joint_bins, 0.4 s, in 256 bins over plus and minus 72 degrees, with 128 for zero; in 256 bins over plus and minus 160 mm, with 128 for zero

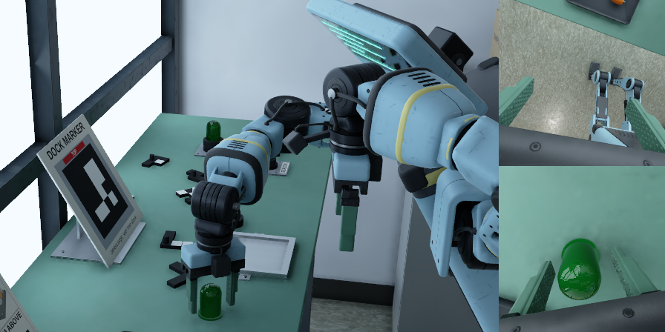R joints 123 -1 -103 72 -84 78 -47, 528 62 27, 1 0 -100, -87 -50 -1, 68. L joints 30 122 38 127 137 -95 51, 309 302 320, 0 0 -100, 0 -100 0, 110. Torso joints 357. Base. Camera 400 1411 849, 4 -93 -37, -100 -6 3

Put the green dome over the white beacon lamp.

128 128 128 128 128 128 128 70 128 128 128 128 128 128 128 255 128 128 128 128
